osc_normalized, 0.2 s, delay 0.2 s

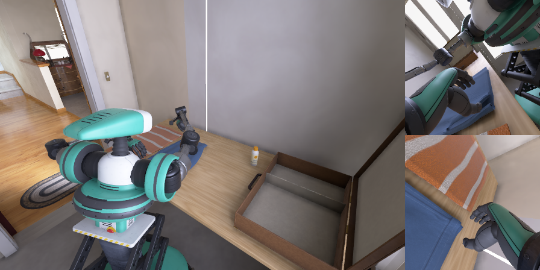R 773 -49 75, 22 -41 -88, 55 80 -24, 52, tips 15 14 124, 21 80 125, 3 80 125, -13 81 122, -28 83 110. L 382 120 74, -19 -47 -86, 33 80 -50, 50, tips 15 -14 125, 21 -80 126, 4 -80 126, -12 -80 121, -28 -82 110. Base. Camera -436 -517 785, 83 23 -50, 26 -97 -1

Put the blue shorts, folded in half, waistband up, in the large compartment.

[-0.114, -0.075, 0.148, 0.086, 0.006, -0.123, -0.39, -0.001, -0.012, 0.000, 0.000, 0.008, 0.000, -0.001, 0.015, 0.000, 0.000, 0.012, 0.000, -0.005, 0.019, -0.006, 0.083, 0.007, 0.156, 0.103, -0.022, 0.149, -0.36, 0.003, 0.011, 0.000, 0.000, -0.012, 0.000, 0.000, -0.012, 0.000, 0.000, -0.012, 0.000, 0.006, 0.003, 0.005, 0.000, 0.000, 0.000]
